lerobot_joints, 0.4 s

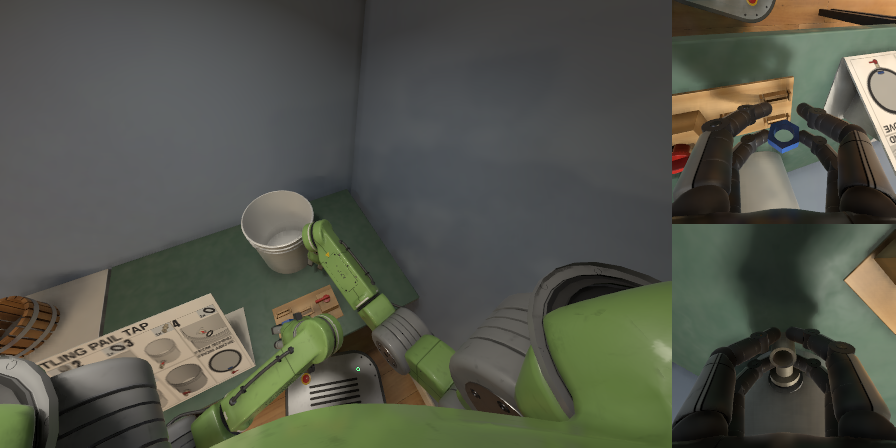R joints -28 -17 57 59 141 104 29, 491 -16 64, 25 0 -97, -80 56 -21, 4, tips 19 -11 145, 18 10 145, -18 15 145, -18 -16 145. L joints -61 -46 43 106 91 150 92, 251 105 89, 27 38 -89, -24 92 32, 26, tips 18 21 147, 18 -21 146, -18 -24 147, -18 24 147. Torso joints 718. Base. Camera 104 -11 815, 57 -9 -81, -15 -99 0
{"right_j1.pos": -27.7, "right_j2.pos": -17.3, "right_j3.pos": 57.0, "right_j4.pos": 58.9, "right_j5.pos": 140.6, "right_j6.pos": 103.9, "right_j7.pos": 29.1, "right_grip.pos": 3, "right_thumb_x.pos": 18.5, "right_thumb_y.pos": -10.7, "right_thumb_z.pos": 144.9, "right_index_x.pos": 18.4, "right_index_y.pos": 9.7, "right_index_z.pos": 145.1, "right_middle_x.pos": -18.4, "right_middle_y.pos": 15.1, "right_middle_z.pos": 145.0, "right_ring_x.pos": -18.4, "right_ring_y.pos": -15.5, "right_ring_z.pos": 145.0, "left_j1.pos": -61.1, "left_j2.pos": -45.6, "left_j3.pos": 43.3, "left_j4.pos": 105.7, "left_j5.pos": 90.8, "left_j6.pos": 150.4, "left_j7.pos": 91.7, "left_grip.pos": 21, "left_thumb_x.pos": 18.4, "left_thumb_y.pos": 21.2, "left_thumb_z.pos": 146.8, "left_index_x.pos": 18.4, "left_index_y.pos": -21.2, "left_index_z.pos": 146.4, "left_middle_x.pos": -18.4, "left_middle_y.pos": -23.9, "left_middle_z.pos": 147.0, "left_ring_x.pos": -18.4, "left_ring_y.pos": 24.5, "left_ring_z.pos": 147.1, "t1.pos": 718.0, "forward.pos": 0.0, "left.pos": 0.0, "turn_left.pos": 0.0}

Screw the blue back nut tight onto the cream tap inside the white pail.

{"right_j1.pos": -27.6, "right_j2.pos": -17.3, "right_j3.pos": 57.0, "right_j4.pos": 59.0, "right_j5.pos": 140.7, "right_j6.pos": 103.9, "right_j7.pos": 29.1, "right_grip.pos": 0, "right_thumb_x.pos": 18.2, "right_thumb_y.pos": -7.7, "right_thumb_z.pos": 143.8, "right_index_x.pos": 19.4, "right_index_y.pos": 4.7, "right_index_z.pos": 143.1, "right_middle_x.pos": -17.4, "right_middle_y.pos": -3.9, "right_middle_z.pos": 136.0, "right_ring_x.pos": -16.4, "right_ring_y.pos": 3.5, "right_ring_z.pos": 136.2, "left_j1.pos": -50.2, "left_j2.pos": -52.4, "left_j3.pos": 56.6, "left_j4.pos": 110.8, "left_j5.pos": 94.4, "left_j6.pos": 146.7, "left_j7.pos": 63.5, "left_grip.pos": 21, "left_thumb_x.pos": 18.4, "left_thumb_y.pos": 21.4, "left_thumb_z.pos": 146.9, "left_index_x.pos": 18.4, "left_index_y.pos": -21.1, "left_index_z.pos": 146.6, "left_middle_x.pos": -18.4, "left_middle_y.pos": -8.9, "left_middle_z.pos": 142.0, "left_ring_x.pos": -18.4, "left_ring_y.pos": 7.5, "left_ring_z.pos": 142.1, "t1.pos": 718.0, "forward.pos": 0.0, "left.pos": -0.1, "turn_left.pos": 0.0}
